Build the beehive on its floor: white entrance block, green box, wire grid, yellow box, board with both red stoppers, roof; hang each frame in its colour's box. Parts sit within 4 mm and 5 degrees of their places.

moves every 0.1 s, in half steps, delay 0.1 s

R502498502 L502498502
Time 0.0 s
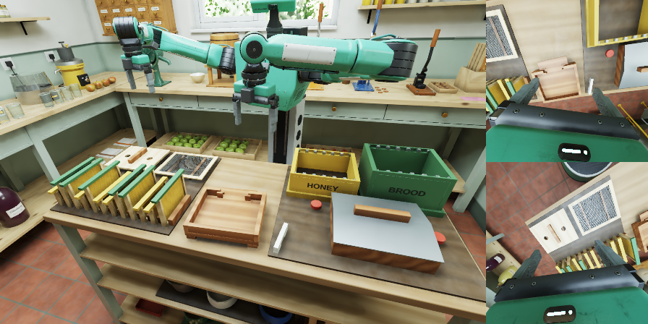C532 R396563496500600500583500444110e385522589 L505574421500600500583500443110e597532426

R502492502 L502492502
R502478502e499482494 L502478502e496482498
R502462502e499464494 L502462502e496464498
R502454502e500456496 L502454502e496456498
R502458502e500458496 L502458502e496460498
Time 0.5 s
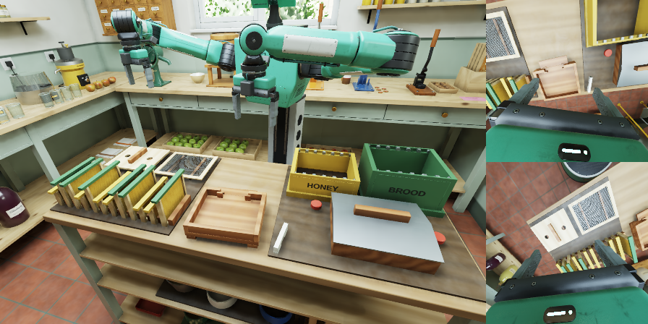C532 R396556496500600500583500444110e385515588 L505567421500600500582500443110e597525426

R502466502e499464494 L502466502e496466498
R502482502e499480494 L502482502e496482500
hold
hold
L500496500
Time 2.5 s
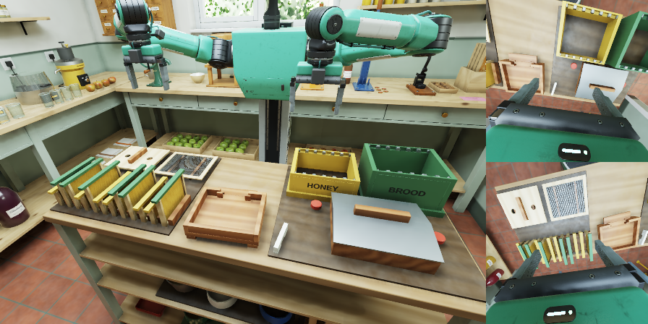C532 R420552456500600500596500473110e381510540 L547563419500600500596500472110e633520452

hold
R502498502500500500460 L502500502500500500460
R500502500500506500460 L500502500500494500460
R500506498500512500460 L498506496500488500460
R498510494500520500460 L495514492500480500460
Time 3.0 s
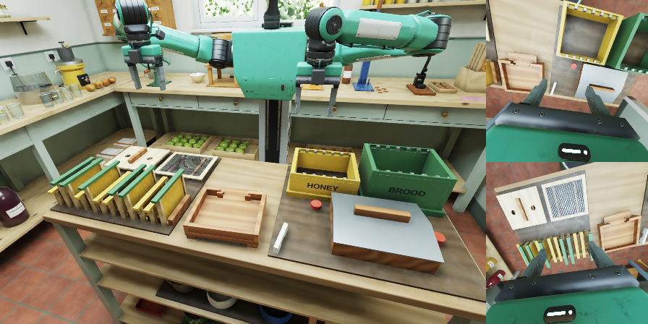C532 R420552455500600500595500468067e381510540 L546563418500600500597500477070e633520452

R497514490500528500464 L493522491500472500464
R495518486500532500500 L491524489500468500500
R495518486500534500500 L491524487500466500500
R497518488500534500500 L493524487498466500500
R497518488498534500500 L493526487498466500500
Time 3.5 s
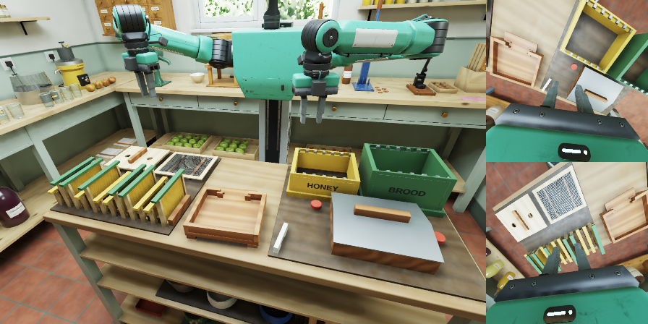C532 R419558452500600500581500442031e382511537 L544570414500600500600500507034e630523450

R497518488498534500500e507498485 L491526487500466500500
R497518488500534500500 L491524487500466500500
R495516488500534500500 L491524487498468502500
R495518488500536500500 L493524487498466502500e485504493
R497518488500534500500 L493524487500466500500
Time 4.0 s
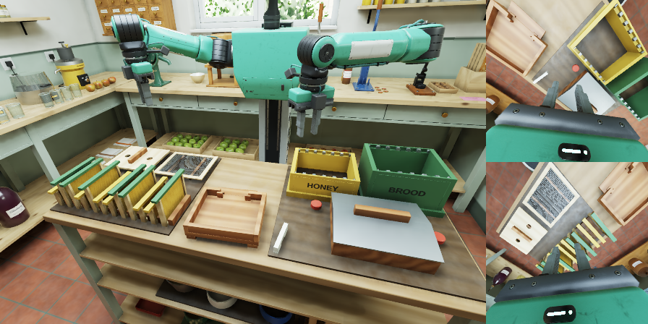C532 R417563448500600500557500418031e382512535 L541578410500600500592500539034e627525448

R497518488500534500500 L491524487500466500500
R495518486500534500500 L491526487500466500500
R495518486500534500500 L493524487500466500500
R497518488498534502500 L493524487498468500500
R497518488498534502500e509498485 L493524487498466500500
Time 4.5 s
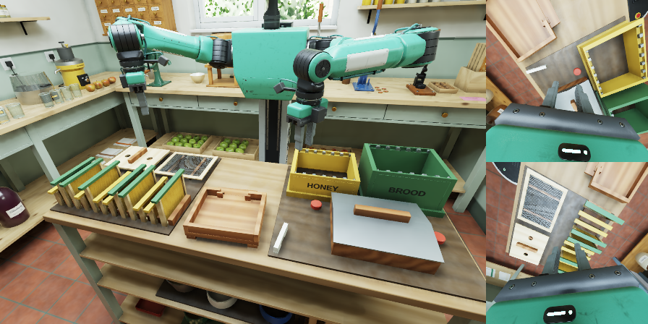C532 R416569443500600500527500404031e383513532 L539585405500600500575500566034e623527446

R497518488500534500500 L491524489500466500500
R495516488500534500500 L491526487500466500500
R495518486500534500500 L493526487498466500500
R497518488500534500500 L493524487498466500500
R497518488498534500500 L491524487500468502500e477506492
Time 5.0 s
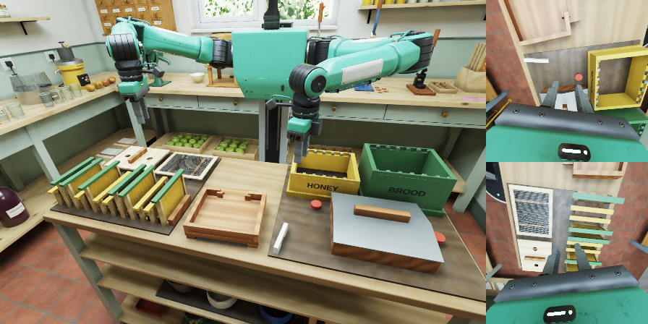C532 R414575439500600500494500400031e385514529 L536593401500600499549500587034e619530444

R495518488498534500500 L491524487500468502500e477508492
R495518488500534500500 L493522487500466500500
R497518488500534500500 L491524489500466500500
R497518486500534500500 L491526487498466500500
R497518486500534500500 L493526487498466500500
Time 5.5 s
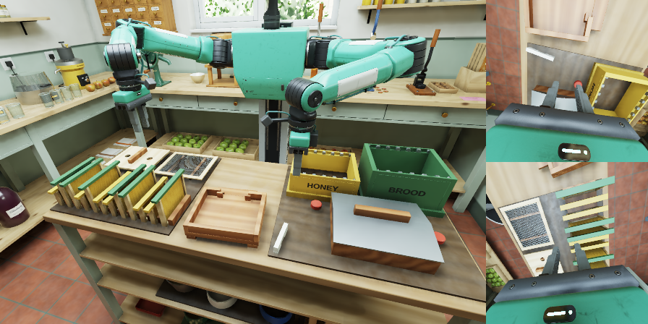C532 R413580435500600500462500408031e386515525 L533600397500600500518500598034e614533443

R497518488500534500500 L493524487500466500500
R495518488500534500500e510504481 L493524487500466500500
R495518488500534500500e512500481 L493524487500466500500
R497516488498534502500 L493524487498466500500
R497516488498534502500 L491524487498466500500
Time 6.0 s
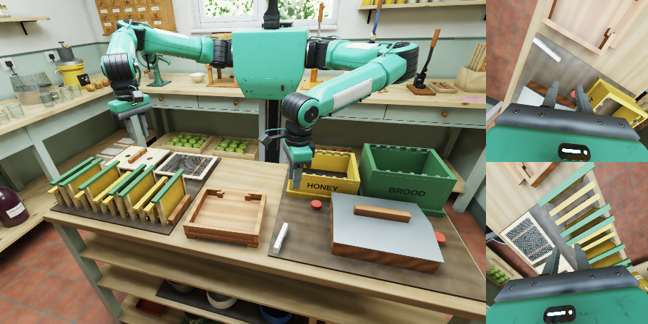C532 R411586431500600500434500425031e388516522 L531607392500600500485500599034e609537441

R497518488500534500500 L491524487500466500500
R497518488500534500500 L491524489500468500500
R497518486500534500500 L491524489500468500500
R495518488500534500500 L493524487498466502500
R495518488500534500500 L493526487498466502500
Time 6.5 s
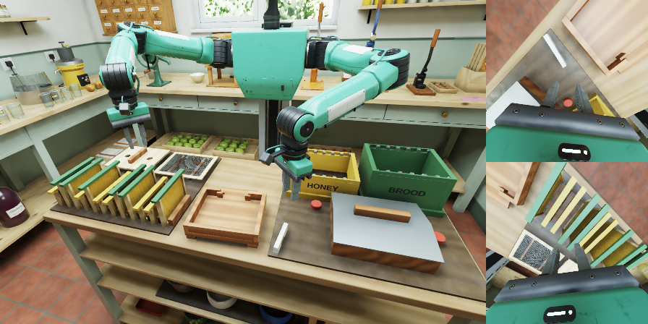C532 R410592427500600500413500451031e390518518 L528615388500600500454500589034e604541440

R497516488498534500500 L493524487500466500500
R497518488498534500500 L491522487500466500500
R495520488500534500500 L491524487500466500500
R495518486500534500500 L491526487500468500500
R497516486500534502500 L493524487498466500500
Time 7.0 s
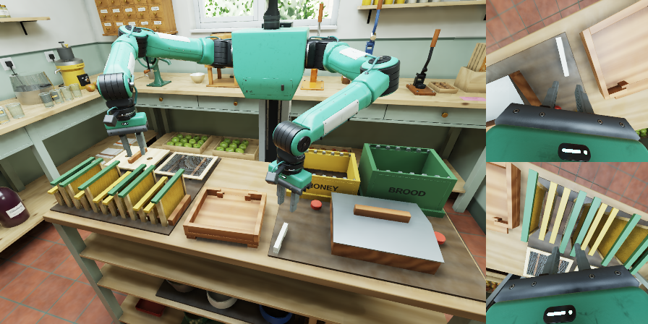C532 R408597423501600500402501482031e392521514 L525622384500600500428500569034e597546440

R497516488500534502500 L493524489498466500500e470514499
R497518488500534500500e516508477 L495524488500468500500e468514497
R497518488500534500500 L493520489500470500500
R497516488500532500500 L493514493498478500500
R497516490500530500500 L498508496498486500500
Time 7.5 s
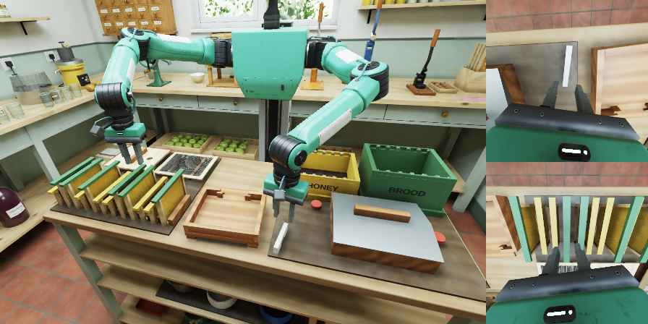C532 R407603419500600500401500515031e395523510 L523629380500600500411500546034e591549439

R497510492498522500500 L500504498
R500506498498512500500 L502500502500498500500
R500502500500506500500 L502498504
hold
R502496502500502502500
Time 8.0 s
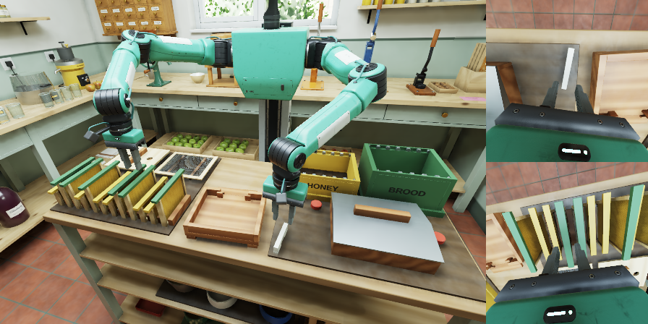C532 R406605418501600500404501527031e396524508 L523629380500600500410500543034e591549439

R502496502
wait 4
R502496504
L504496504
R502496504
hold
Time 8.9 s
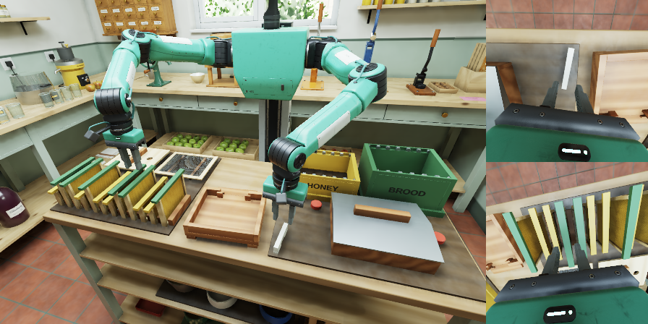C532 R407605418500600500404500528031e396524508 L523629380500600500410500543034e591549439

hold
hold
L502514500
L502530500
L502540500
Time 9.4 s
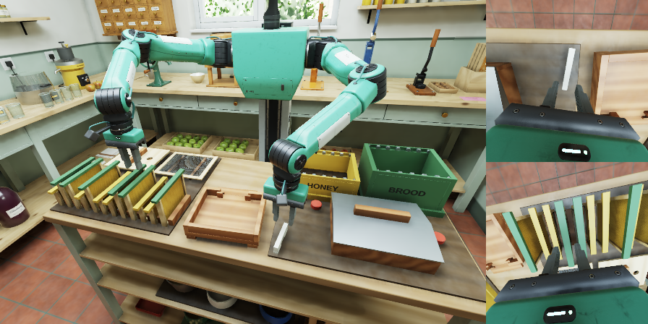C532 R407605418500600500404500528031e396524508 L523633380500600500410500543034e590551440

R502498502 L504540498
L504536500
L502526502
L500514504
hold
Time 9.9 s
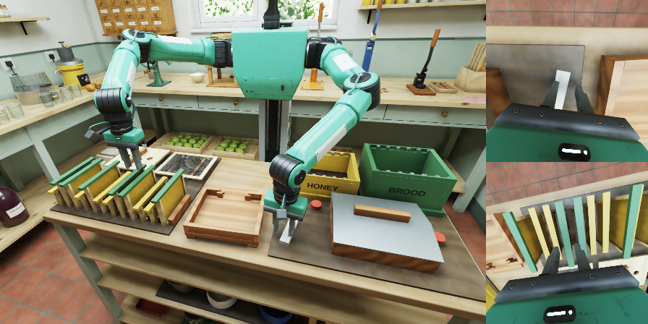C532 R407605418500600500404500528031e396524508 L523642379500600500410500543034e588556440

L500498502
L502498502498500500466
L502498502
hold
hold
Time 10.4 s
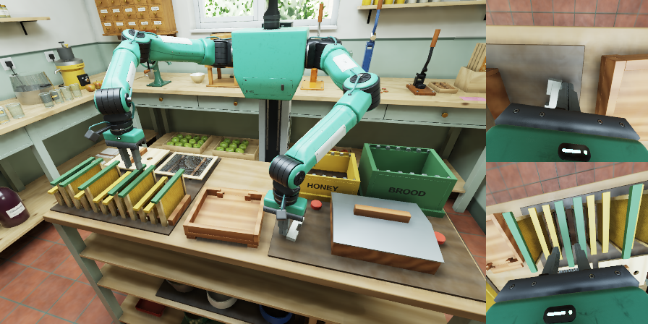C532 R407605418500600500404500528031e396524508 L523642379500600499410500543000e588556440

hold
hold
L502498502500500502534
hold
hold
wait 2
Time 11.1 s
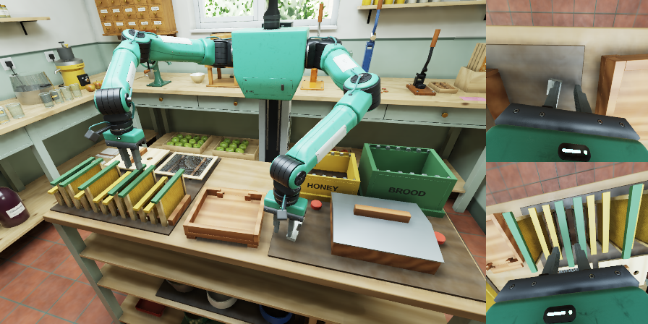C532 R407605418500600500404500528031e396524508 L523642379499600499410500543034e589556440

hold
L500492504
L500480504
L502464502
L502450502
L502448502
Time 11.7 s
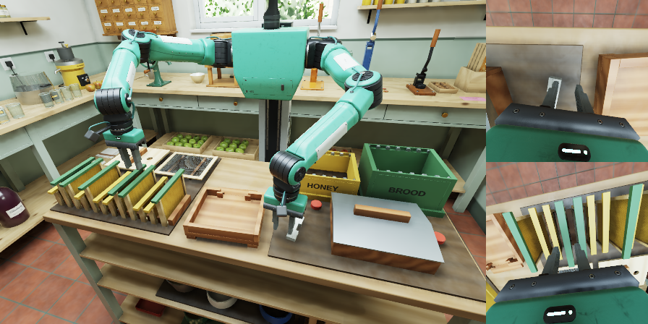C532 R407605418500600500404500528031e396524508 L523636379499600499410500543034e590552440

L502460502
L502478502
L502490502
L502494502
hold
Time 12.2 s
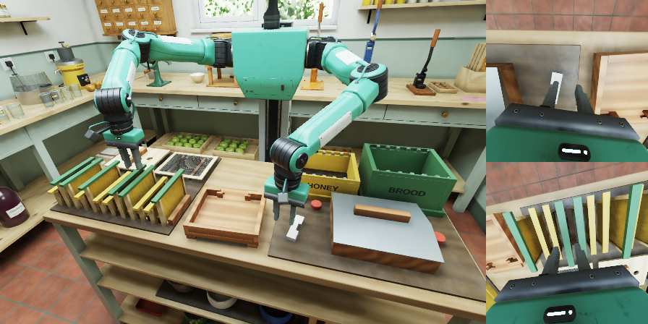C532 R407605418500600500404500528031e396524508 L523629379499600499410500543034e592549439

hold
hold
L513500511
L528500520502502500500
L549498532502504500500
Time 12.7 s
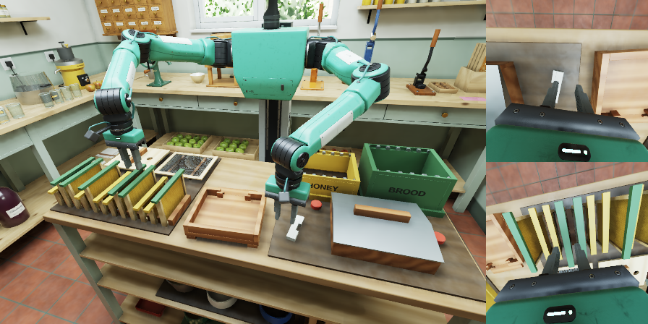C532 R407605418500600500404500528031e396524508 L526629381499600500410500544034e595549440

L560498541500506500500
L551498534
L532498521500502500500
L515498511
L506498505
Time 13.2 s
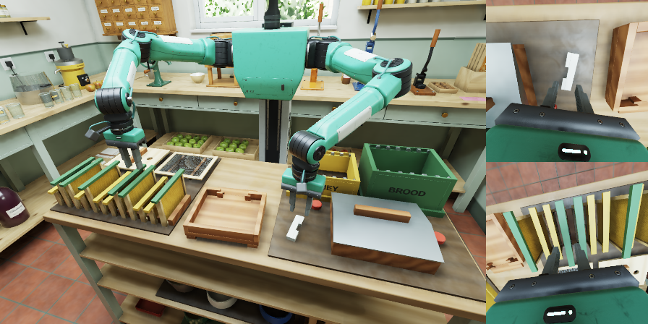C532 R407604418500600500404500528031e396524508 L537629388499600499411500546034e609547441

hold
hold
hold
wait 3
L500500502500506498540
L500500502502512496540
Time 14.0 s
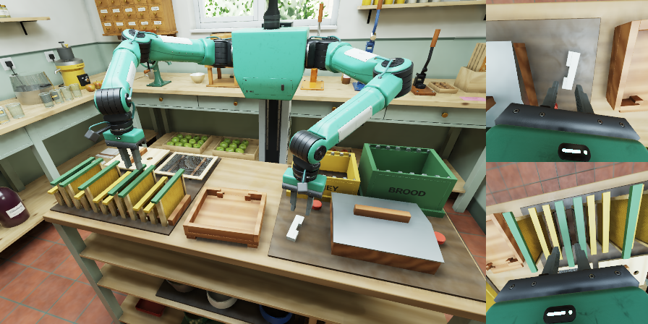C532 R407605418500600500404500528031e396524508 L537629388500600500412500547035e609547441

L500498502503518492540
L500498502503526490540
L498498504503530490528
L500498502503530488500
L500498502503532488500
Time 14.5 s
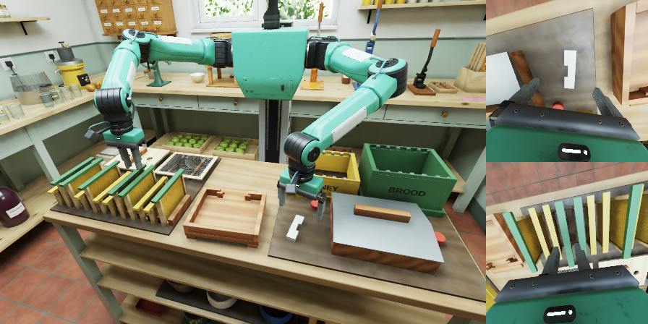C532 R407605418500600500404500528031e396524508 L537629388508600502424505565110e603546440

L500500502503532488500
L500500500503530488500
L498498502503532488500
L500498502503532488500
L500498500503530488500
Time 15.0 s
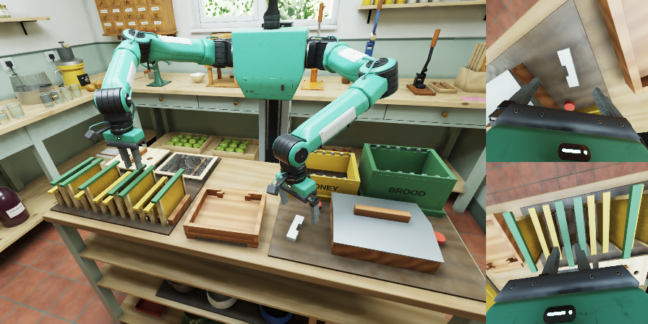C532 R407605418500600500404500528031e396524508 L536630388521598500449510585110e596546440

L500498500503530488500e468496499
L500498500503532488500
L498498500505532488500
L500498500505530488500
L500498500503530488500
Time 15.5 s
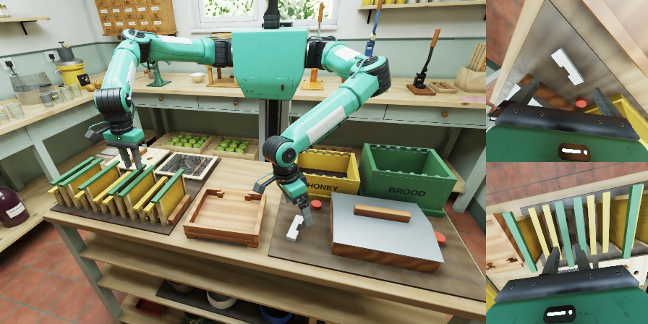C532 R407605418500600500404500528031e396524508 L535630388532595496478511597110e590544439

L500498500503532488500
L498498500503532488500
L498498500503530488500
L500498500503530488500
L498498498503532488500
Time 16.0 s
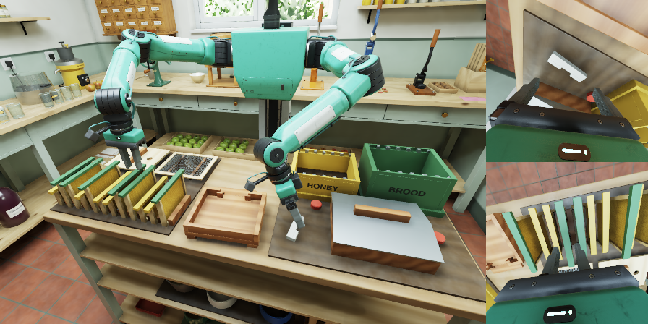C532 R407605418500600500404500528031e396524508 L535630387541591488509509599110e585543439

L498498500503532488500
L498498500503530490500
L498498498505530490500
L500498498503528490500
L500498500501520492500
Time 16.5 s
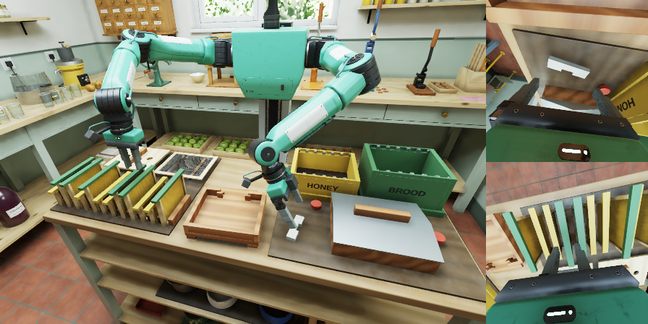C532 R407605418500600500404500528031e396524508 L534630386546586478539502592110e583542439

L500498500502512496500
L500498502502506498500
L502498502500502498500
hold
hold
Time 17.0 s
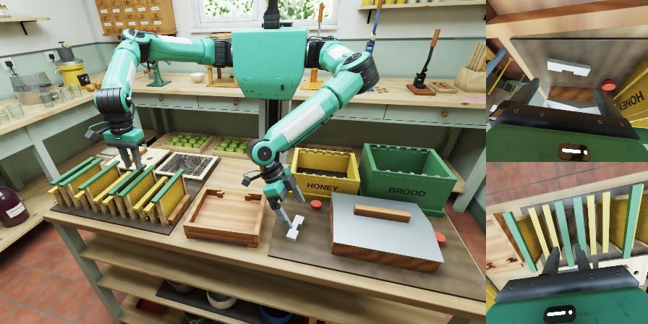C532 R407605418500600500404500528031e396524508 L534630386547585475547500588110e582542440

L500510502
L500524502500502500500
L500532502
L500534502
L500532504
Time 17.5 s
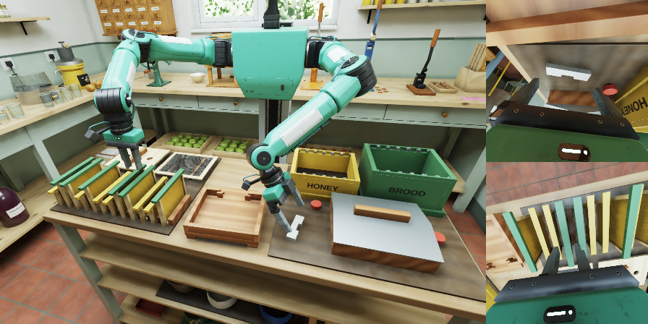C532 R407605418500600500404500528031e396524508 L533636386547585475547500588110e580546440

L502526504
L502522502
L500516500
L500508502
hold
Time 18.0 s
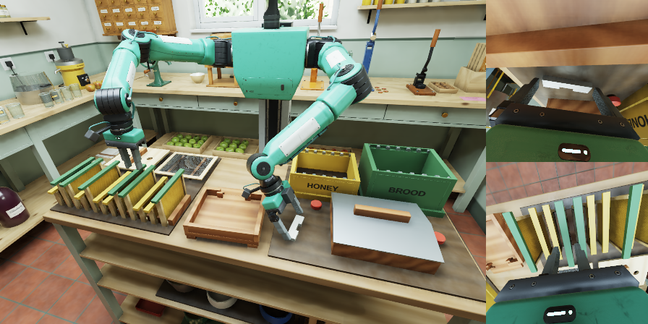C532 R407605418500600500404500528031e396524508 L533642386547585475547500588110e578550440

hold
L502498502500502502478
hold
L502498502500500500500
hold
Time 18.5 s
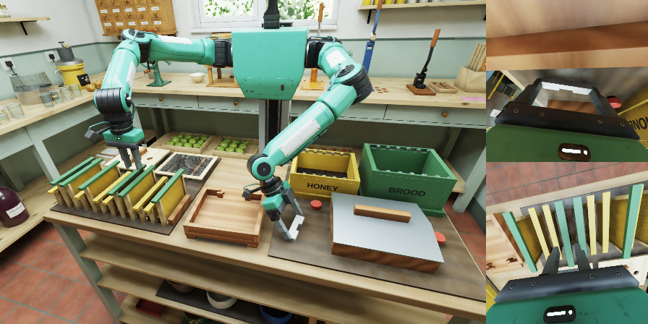C532 R407605418500600500404500528031e396524508 L533642386546585475548500588098e579550440

hold
hold
L502484502
L502468502
L501456506500498502500
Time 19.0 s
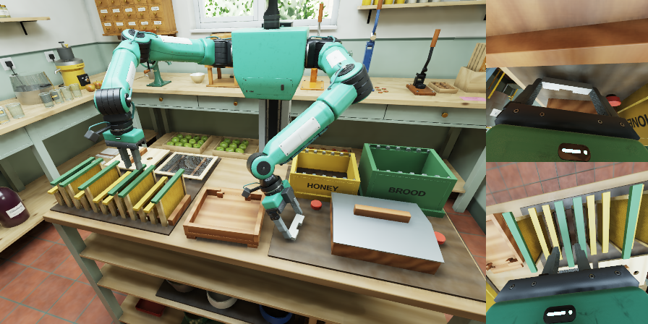C532 R407605418500600500404500528031e396524508 L533639386546585475548500588098e580548440

L497454510501494506500
L494468519503486512500
L490482527503480516500
L487488533504476520500
L485488533504474522500
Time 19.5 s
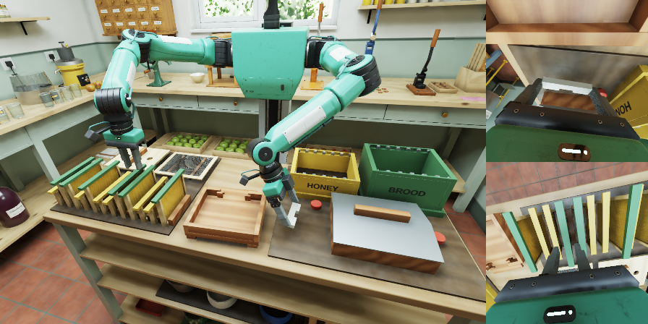C532 R407605418500600500404500528031e396524508 L530632392539590482535503594098e585543439

L485486533504474524500e522496498
L485486535504476524500
L483486536504476522500
L483486534504474522500
L483486534504474522500
